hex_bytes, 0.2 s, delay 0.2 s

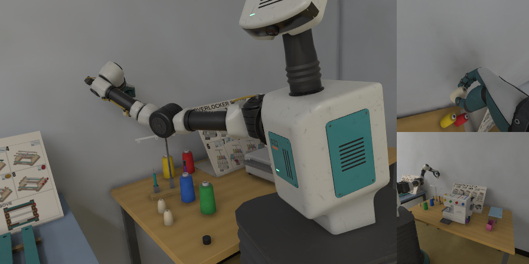R -340 176 1277, 0 95 32, 0 -32 95, 22, tips 16 28 124, 24 65 126, 7 65 125, -10 43 56, -22 42 51. Base. Camera 1277, -3 25 97, 99 10 0

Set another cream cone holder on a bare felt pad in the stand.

8007FC7FE800800800EC58008008008008008008008008008008008008008008007BF9056C6
